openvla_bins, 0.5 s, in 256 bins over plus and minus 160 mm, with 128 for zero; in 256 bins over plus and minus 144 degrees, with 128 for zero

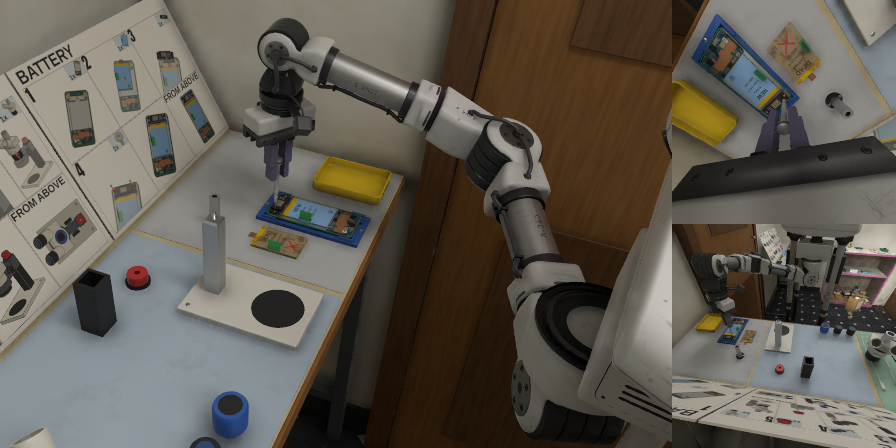R -100 -91 1113, -10 79 61, -77 33 -55, 14. Base. Camera 1577, 10 -79 -61

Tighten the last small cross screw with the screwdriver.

128 128 128 123 168 159 0 128 128 128
